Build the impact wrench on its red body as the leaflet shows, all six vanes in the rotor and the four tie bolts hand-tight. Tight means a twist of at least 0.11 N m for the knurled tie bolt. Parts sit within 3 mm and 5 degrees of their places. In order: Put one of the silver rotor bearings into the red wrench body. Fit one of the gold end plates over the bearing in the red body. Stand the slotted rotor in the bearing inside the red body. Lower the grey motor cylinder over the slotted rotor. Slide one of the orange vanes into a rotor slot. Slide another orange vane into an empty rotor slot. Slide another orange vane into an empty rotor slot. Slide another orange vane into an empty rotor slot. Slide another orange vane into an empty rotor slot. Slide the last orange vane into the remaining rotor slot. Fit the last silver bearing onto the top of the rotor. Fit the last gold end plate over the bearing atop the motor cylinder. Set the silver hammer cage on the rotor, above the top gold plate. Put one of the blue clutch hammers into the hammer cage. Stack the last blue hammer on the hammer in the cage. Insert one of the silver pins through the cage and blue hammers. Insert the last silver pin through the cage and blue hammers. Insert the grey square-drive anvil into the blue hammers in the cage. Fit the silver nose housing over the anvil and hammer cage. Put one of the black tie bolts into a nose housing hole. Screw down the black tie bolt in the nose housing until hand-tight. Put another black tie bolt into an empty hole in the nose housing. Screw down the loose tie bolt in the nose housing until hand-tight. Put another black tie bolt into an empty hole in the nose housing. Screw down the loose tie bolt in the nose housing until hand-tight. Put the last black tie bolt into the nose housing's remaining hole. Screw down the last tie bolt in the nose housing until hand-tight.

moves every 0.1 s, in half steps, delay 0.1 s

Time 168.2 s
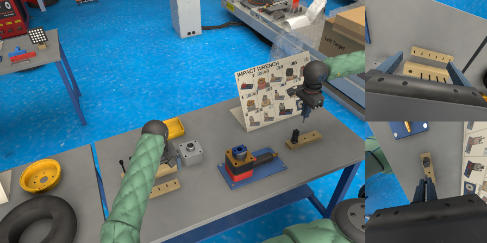C542 R609713483501600500464500593006e733665513 L464719419500600500408500460110e453664293

R405470450
R406478452
R402480449
R405484450
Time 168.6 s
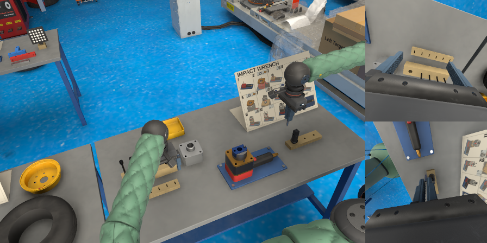C542 R588707473501600500464500593006e707662520 L464719419500600500408500460110e453664293

R403488451e370496503
R403490451e375492498
R402490449e371498491 Le498502514
R403492451e378502486
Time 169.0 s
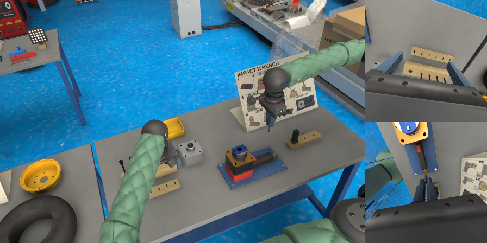C542 R567706462501600500464500593006e681660521 L464719419500600500408500460110e453663293

R401488452e382500481
R406496452
R406498452
R417506458
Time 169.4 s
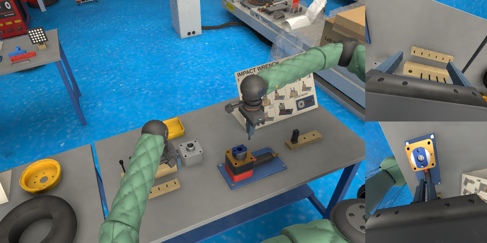C542 R545705452501600500464500593006e656660517 L464719419500600500408500460110e453663293

R435512467
R461522479
R484526490
R499516498
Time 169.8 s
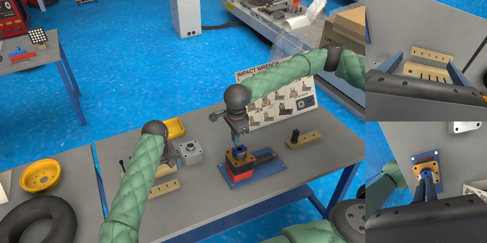C542 R533709446501600500464500593006e640662512 L464719419500600500408500461110e453663293

R504504498
R504498498
hold
hold
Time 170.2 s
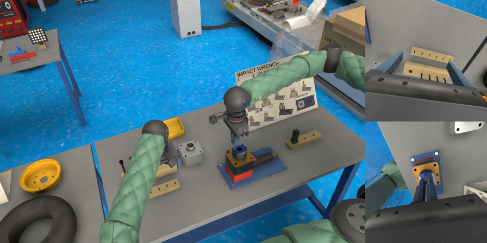C542 R533710446500600500464500593006e640663512 L464719419500600500408500460110e453663293

R504504498
R506510499500498500500
R506512499
R504512498
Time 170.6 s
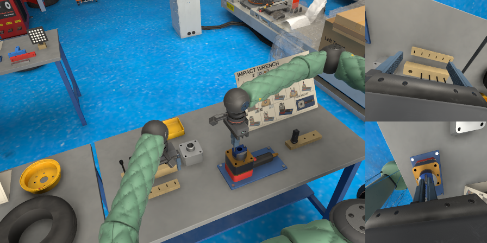C542 R533712446501600500463500593006e640664512 L464719419500600500408500460110e453663293

R502514499
R502514499
R503516501
R504516500
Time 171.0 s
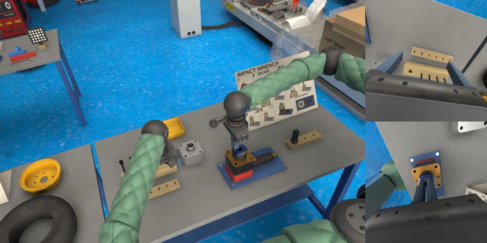C542 R533715446501600500463500593006e640666512 L464719419500600500408500460110e453663293

R504514498
R504512498
R502510499
R502510499
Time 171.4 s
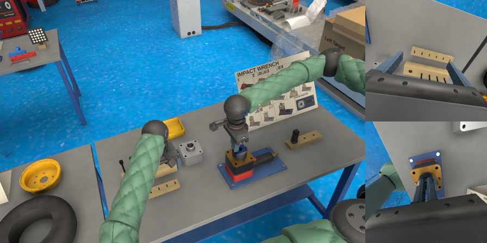C542 R533719446501600500463500593006e640668512 L464719419500600500408500460110e453663293

hold
hold
hold
R504494500
R504488500
